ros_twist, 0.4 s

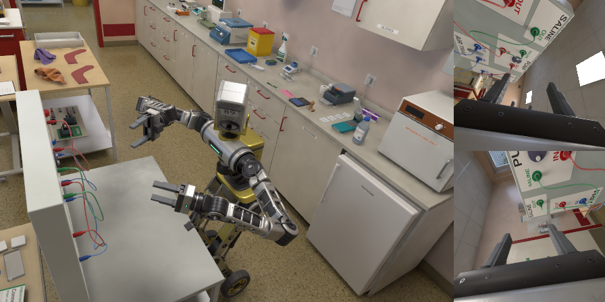R 502 42 509, 88 47 1, 0 1 -100, 70. L 518 265 436, 77 -62 16, 1 26 96, 70. Base. Camera 811 968 1168, -50 -63 -59, -83 55 11

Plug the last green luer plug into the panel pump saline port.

right_twist: {linear: {x: -0.030, y: 0.010, z: 0.013}, angular: {x: 0.00, y: 0.00, z: 0.00}}
right_gripper: {position: 0.070}
left_twist: {linear: {x: -0.031, y: -0.006, z: 0.003}, angular: {x: 0.00, y: 0.00, z: 0.00}}
left_gripper: {position: 0.070}
cmd_vel: {linear: {x: 0.000, y: 0.000}, angular: {z: 0.000}}
